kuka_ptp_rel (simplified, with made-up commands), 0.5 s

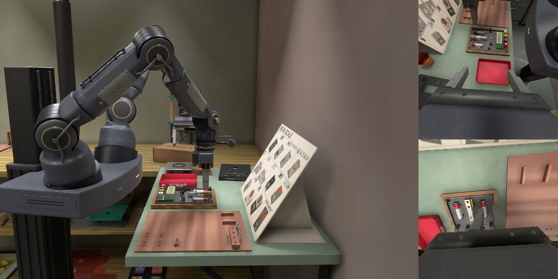R joints -25 57 12 94 -38 48 52, 424 56 72, 1 0 -100, 20 -98 1, 19. L joints 29 16 -25 118 30 66 -151, 296 317 159, 14 -69 -71, -98 -20 0, 90. Torso joints 568. Base. Camera 617 -1023 443, -16 97 -19, 99 17 1

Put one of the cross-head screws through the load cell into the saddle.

R: PTP_REL {A1 15.01, A2 -4.92, A3 -1.13, A4 -2.83, A5 0.37, A6 2.11, A7 -17.99}
L: PTP_REL {A1 0.09, A2 0.04, A3 -0.03, A4 -0.07, A5 0.00, A6 0.10, A7 -0.10}
